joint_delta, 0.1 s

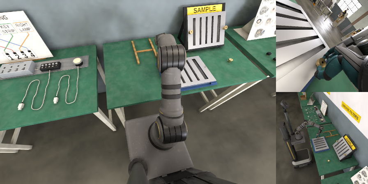R joints 5 39 -12 80 -11 93 152, 428 -148 42, 1 0 -100, -97 -25 -1, 12, tips 14 22 91, 14 56 92, 5 37 53. Torso joints 466. Base. Camera 5 144 602, 49 -11 -87, -22 -98 0

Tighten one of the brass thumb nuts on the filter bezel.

R512520491467542531548488t501508496i502489495m500500500 B500500500
